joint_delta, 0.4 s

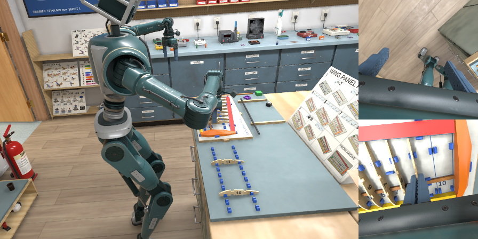R joints 64 47 -73 114 -107 95 73, 404 -186 55, 0 -1 -100, -17 -99 1, 2. L joints 95 93 -83 115 -86 101 -134, 332 445 193, 0 1 -100, 40 -92 -1, 110. Torso joints 425. Base. Camera 60 -1142 637, 16 86 -49, 97 -22 -6

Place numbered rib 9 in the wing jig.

R494499497496493493497498 L500500500500500500500500 B500500500
